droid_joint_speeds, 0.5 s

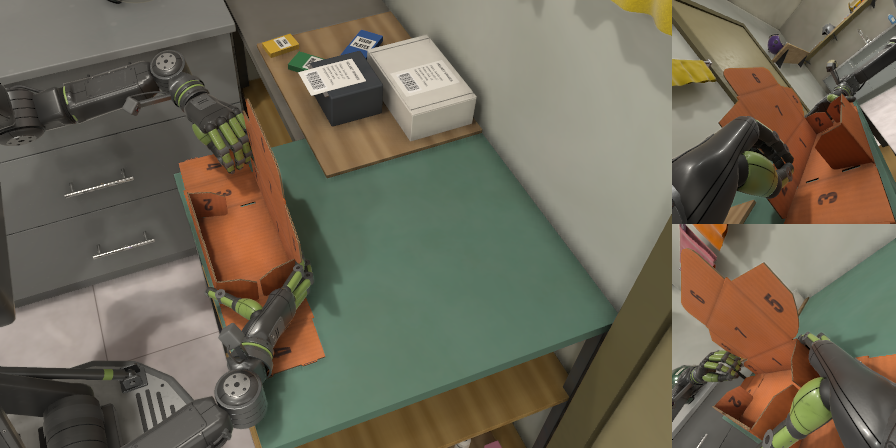R joints -1 24 -16 97 105 -44 -1, 406 -53 806, -15 98 -13, 99 15 3, 96, tips 15 -21 119, 21 130 107, 4 130 108, -13 131 104, -28 118 91. L joints 10 34 -5 92 110 -69 -76, 440 170 826, 20 -65 -74, -22 70 -68, 0, tips 16 -44 121, 21 -56 124, 4 -57 124, -13 -58 121, -28 -60 109. Torso joints 371. Base. Camera 306 -730 1728, 22 60 -77, 93 -36 -1

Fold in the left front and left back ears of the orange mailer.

[0.00, 0.00, 0.00, 0.00, 0.00, 0.00, 0.00, 0.00, 0.000, 0.000, 0.000, 0.000, 0.000, 0.000, 0.000, 0.000, 0.000, 0.000, 0.000, 0.000, 0.000, 0.000, 0.000, 0.27, -0.04, -0.06, -0.40, -0.14, 0.02, -0.07, 1.00, 0.003, -0.038, -0.014, -0.001, 0.019, -0.008, 0.002, 0.010, -0.005, 0.000, 0.000, 0.000, 0.000, 0.000, 0.000, 0.000, 0.000, 0.000, 0.000]
